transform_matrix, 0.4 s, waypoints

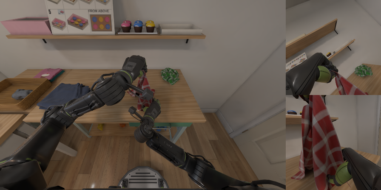R 477 -32 968, 78 23 -58, 50 -79 35, 48, tips 15 15 124, 21 79 125, 4 78 125, -12 78 121, -28 79 109. L 490 -4 1191, 69 -28 -67, -62 26 -74, 0, tips 13 -43 123, 22 -48 125, 5 -49 126, -12 -47 122, -28 -49 109. Base. Head 0 46. Camera 103 1 1430, 70 0 -72, 0 -100 0
right matrix: 0.381 0.498 0.778 0.477 0.562 -0.794 0.233 -0.032 0.734 0.348 -0.583 0.968; gripper: 0.048; thumb: 0.015 0.015 0.124; index: 0.021 0.079 0.125; middle: 0.004 0.078 0.125; ring: -0.012 0.078 0.121; little: -0.028 0.079 0.109
left matrix: -0.384 -0.616 0.688 0.490 -0.923 0.260 -0.283 -0.004 -0.005 -0.744 -0.668 1.191; gripper: 0.000; thumb: 0.013 -0.043 0.123; index: 0.022 -0.048 0.125; middle: 0.005 -0.049 0.126; ring: -0.012 -0.047 0.122; little: -0.028 -0.049 0.109
base: 0.000 0.000 0.000
head: 0.001 0.799

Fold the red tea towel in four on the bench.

right matrix: 0.393 0.495 0.775 0.464 0.559 -0.798 0.226 -0.039 0.730 0.344 -0.590 0.970; thumb: 0.015 0.016 0.124; index: 0.021 0.079 0.126; little: -0.027 0.080 0.109
left thumb: 0.020 -0.073 0.107; index: 0.018 -0.030 0.116; middle: 0.005 -0.037 0.120; ring: -0.012 -0.048 0.122
